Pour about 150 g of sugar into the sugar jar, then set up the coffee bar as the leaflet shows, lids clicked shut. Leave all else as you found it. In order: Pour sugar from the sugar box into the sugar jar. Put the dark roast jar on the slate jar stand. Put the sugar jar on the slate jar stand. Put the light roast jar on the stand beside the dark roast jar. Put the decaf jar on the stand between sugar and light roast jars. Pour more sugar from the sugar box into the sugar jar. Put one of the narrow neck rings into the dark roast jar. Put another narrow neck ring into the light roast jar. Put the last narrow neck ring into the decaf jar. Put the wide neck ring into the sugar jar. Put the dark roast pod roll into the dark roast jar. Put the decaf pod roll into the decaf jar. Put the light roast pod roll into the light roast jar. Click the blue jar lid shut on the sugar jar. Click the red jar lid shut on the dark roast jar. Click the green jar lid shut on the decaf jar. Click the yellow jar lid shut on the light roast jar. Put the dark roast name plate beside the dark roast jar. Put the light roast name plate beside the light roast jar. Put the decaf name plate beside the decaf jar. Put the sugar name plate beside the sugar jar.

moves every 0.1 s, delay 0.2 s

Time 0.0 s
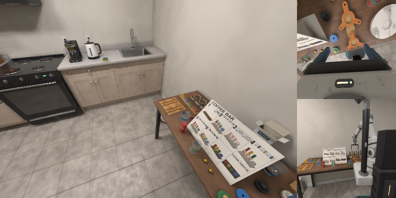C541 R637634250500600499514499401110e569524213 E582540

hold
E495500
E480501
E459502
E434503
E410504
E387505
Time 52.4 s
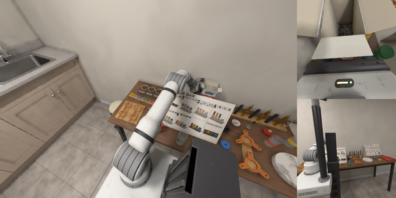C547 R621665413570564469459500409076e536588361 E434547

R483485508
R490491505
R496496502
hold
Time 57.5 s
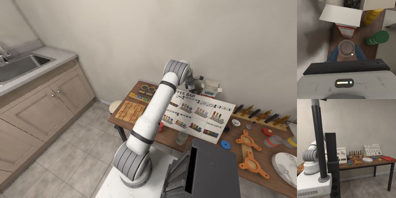C547 R603664419547588493485500401051e533568354 E434547

R489453509
R483451514
R476455516500498500500
R467469519499493500500
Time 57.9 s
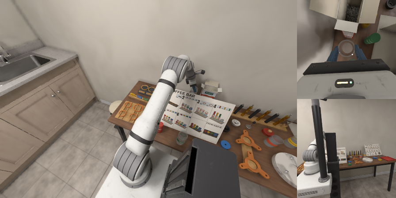C547 R600649421547588493485500401051e529562351 E434547

R458482521500488500500
R453495521500484500500
R451501520500482500500
R451505519500482500500
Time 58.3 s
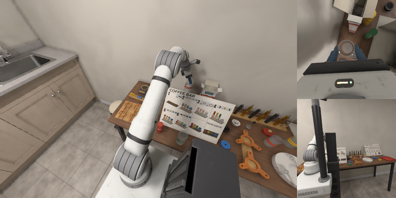C547 R587635429547588498495500400051e521556351 E434547

R451506519500482500500
R451505519500482500500
R451505519500481501500
R450505519500481501500
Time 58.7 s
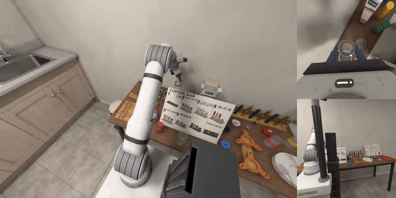C547 R566637437546588510522500402051e511550350 E434547

R450506518500482500500
R450506519500482500500
R451506519500482500500
R451505518501482500500
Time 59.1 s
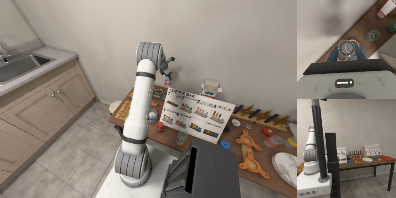C547 R547639445542588521545500411051e502548351 E434547

R450505518501482500500
R450505518500481500500
R450506519500481500500
R450506519500482501500
